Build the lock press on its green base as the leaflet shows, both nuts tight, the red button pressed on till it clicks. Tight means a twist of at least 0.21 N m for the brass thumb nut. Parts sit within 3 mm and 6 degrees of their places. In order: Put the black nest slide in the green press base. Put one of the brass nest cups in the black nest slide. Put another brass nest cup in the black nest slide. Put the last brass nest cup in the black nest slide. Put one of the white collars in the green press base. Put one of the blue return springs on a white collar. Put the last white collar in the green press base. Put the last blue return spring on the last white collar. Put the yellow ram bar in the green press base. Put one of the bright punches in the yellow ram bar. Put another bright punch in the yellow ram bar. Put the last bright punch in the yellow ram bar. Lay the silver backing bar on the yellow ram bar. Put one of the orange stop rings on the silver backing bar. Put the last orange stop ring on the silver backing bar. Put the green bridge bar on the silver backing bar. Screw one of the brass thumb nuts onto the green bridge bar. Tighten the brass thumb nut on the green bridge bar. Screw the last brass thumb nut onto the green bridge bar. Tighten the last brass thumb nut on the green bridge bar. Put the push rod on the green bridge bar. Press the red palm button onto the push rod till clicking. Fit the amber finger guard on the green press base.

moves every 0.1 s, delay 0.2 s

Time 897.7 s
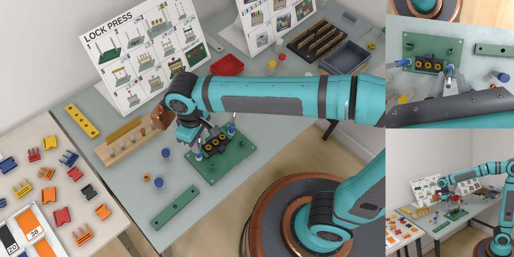C557 R506714371517598491451500413027

R496464502
R484476506500501501500
R468489511501502502500
R452500517502503503500
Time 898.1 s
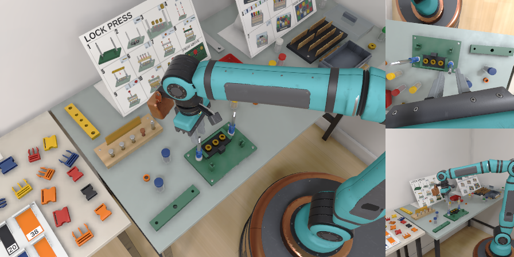C557 R505701371517598491451500413027

R439508521502504504500
R433512524503505505500
R430515525503506506500
R430516525504507506518
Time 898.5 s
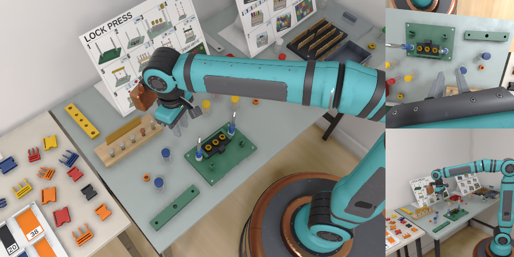C557 R493700376514599492449500414027

R430516525504507507500
R429516525505507507500
R429516525505507507500
R429516526505507507500
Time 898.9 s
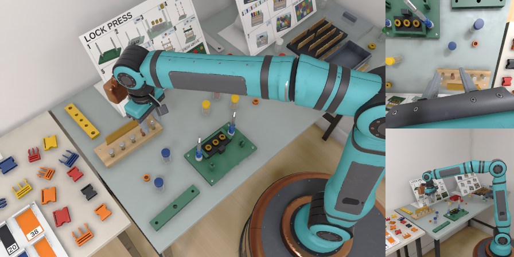C557 R469705385507600495442500418045

R429516526505507507500
R430516526506507507500
R430516525506507507500
R430517525505507506500
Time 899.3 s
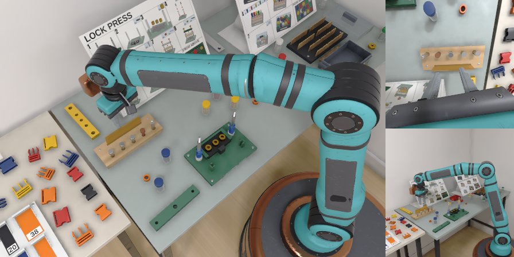C557 R446711393500600500436500423045

R430519526505506506500
R432522525505506505500
R436525524504505505500
R448525519504504504500
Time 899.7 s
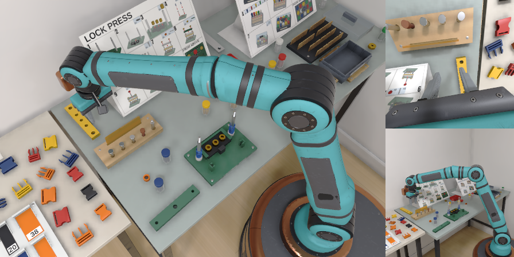C557 R424716401495600505431500428045

R464523514503503504500
R480517508
R491509504
hold
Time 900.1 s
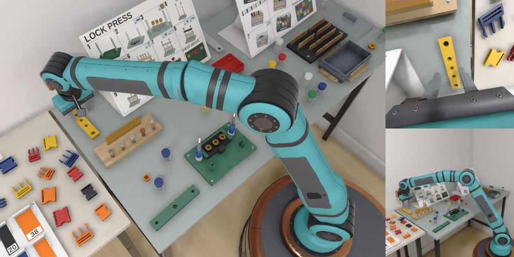C557 R409724406492599509428501431045

hold
hold
hold
R501503501
R501507500
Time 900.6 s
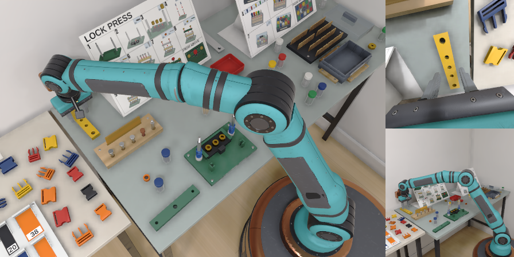C557 R406726407490599510427500431045

R501514500
R501519500
R502518500
R501515500
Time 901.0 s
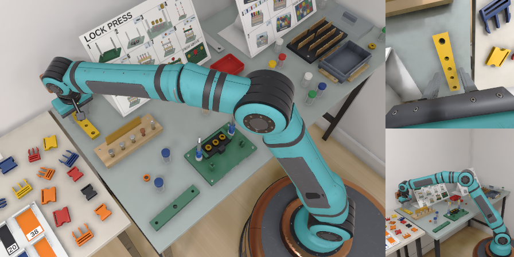C557 R406729407490599510427500431045

R502509500
R501505500
hold
hold
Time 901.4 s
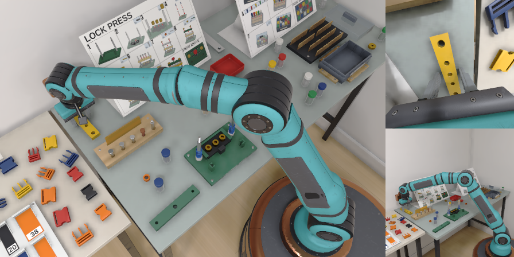C557 R407734407490599510427500431045

R501499500500500500460
R501498500500500500460
R501498501500500500469
hold
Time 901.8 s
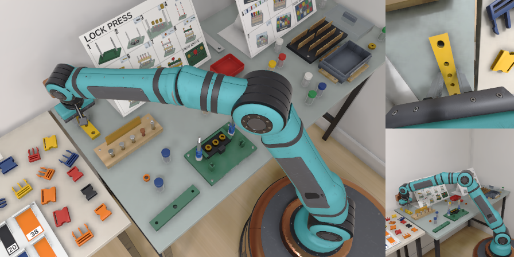C557 R407735407490599510427500431031

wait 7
R501491500
R503482500500498500500
R509467498500494500500
R519454496500490500500
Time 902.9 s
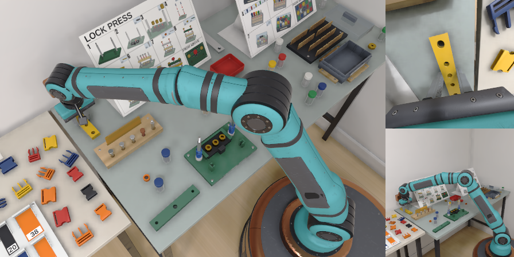C557 R406734408490599510427500431032

R533449493500485500500
R546450490500481500500
R558458488500478500500
R564465486500476500500
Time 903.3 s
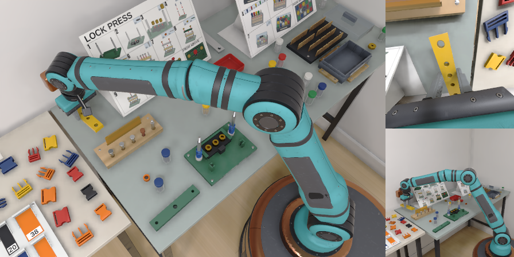C557 R412722406489599509435500424032

R568472486500475500500
R570476485499474500500
R571479485499473500500
R571480485499472500500
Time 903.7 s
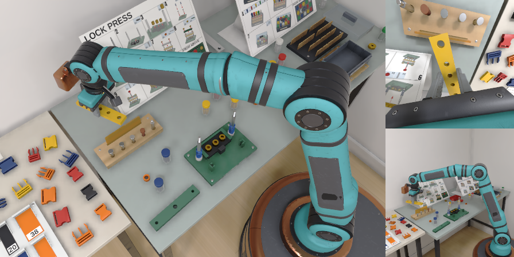C557 R432711402487599507457500410032

R571481485500471499500
R571481484500471499500
R571481484500471499500
R572481485500471500500
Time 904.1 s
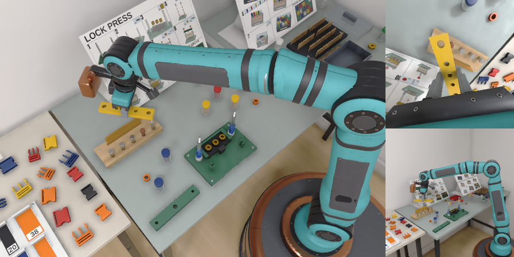C557 R453705397486599502487500401032

R572481485500471500500
R572481485500471500500
R572481485500472499500
R571481484500474499500
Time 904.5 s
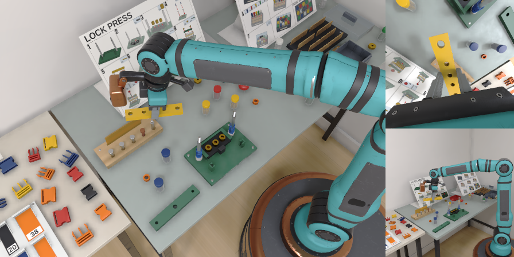C557 R475700392486599498518500402032

R572482484500475499500
R572484485500477500500
R570489485500479500500
R565494486499482499500
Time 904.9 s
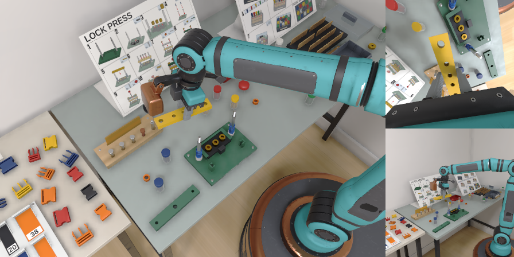C557 R498695387487599494546500411032

R550501489500486499500
R534507493500491499500
R518507497
hold
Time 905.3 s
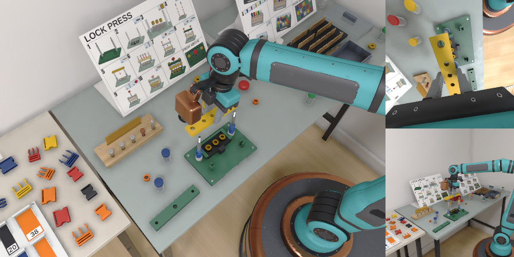C557 R517694383488599491562500422032

R503501499
hold
hold
hold
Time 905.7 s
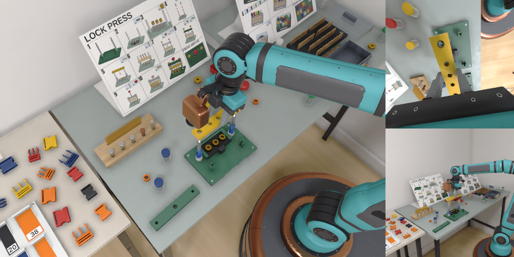C557 R519695382489599491564500423032

hold
hold
hold
R501499499
R501499499500499500500
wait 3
R501502499
R501506499
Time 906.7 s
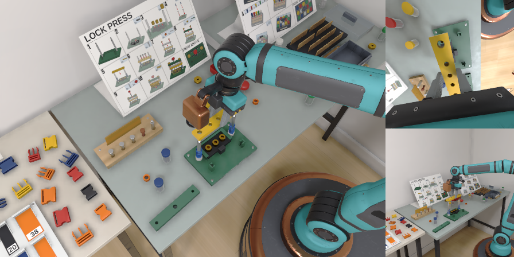C557 R520696382489599491565500424032

R501509499
R501511500
R501513500
R501515500
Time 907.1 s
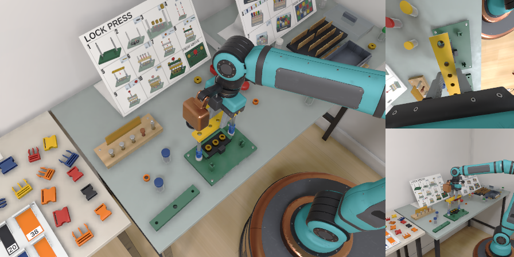C557 R520698382489599491565500424032

R501516499
R501516499
R501516499
R501516500
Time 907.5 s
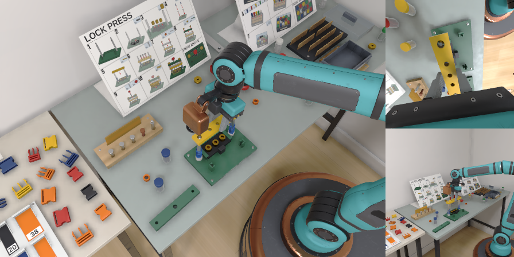C557 R520703382489599491565500424032

R501519500
R501524499
R500526499
R501524499
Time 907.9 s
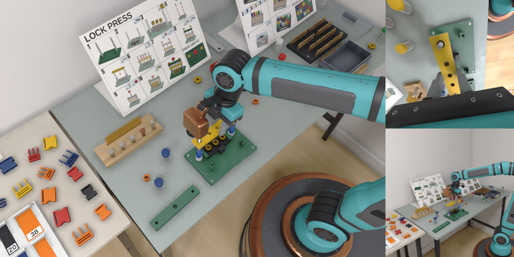C557 R520708382489599491565500424032

R500517500
R501511499
hold
hold
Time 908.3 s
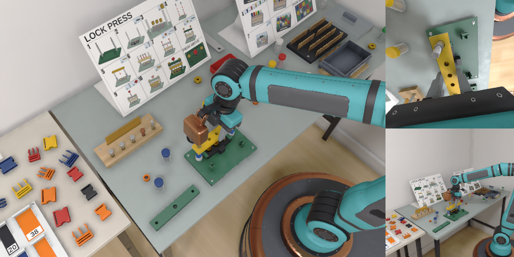C557 R520716382489599491565500424032

hold
R501500500500500500510
R501500500500500500508
hold
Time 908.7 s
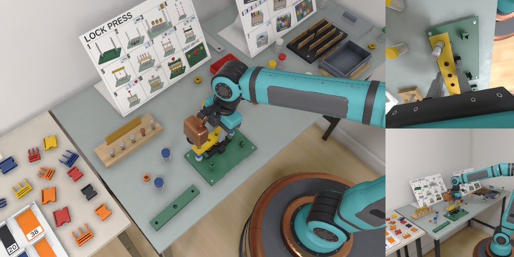C557 R520717382489599491565500424032

hold
hold
R500499499
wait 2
R501492500
R500483500500501500500
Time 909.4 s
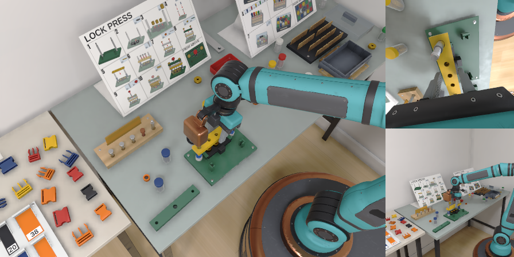C557 R519717382489599491565500424040

R493469500500505500500
R482460499501509499500
R463463498501514498500
R446474497502518497489
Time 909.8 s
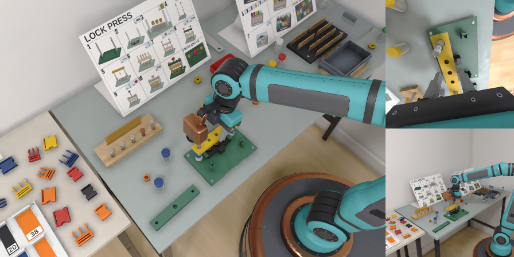C557 R519714382489599491564500423040

R434489496501522497500
R429501496502524497500
R429509496501526497500
R429514496502526497500
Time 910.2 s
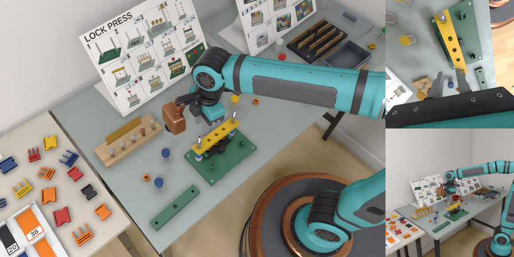C557 R505704382491599495549500413029

R429516495501527497500
R429517495501526496500
R429517495501526497500
R430518495500524497500
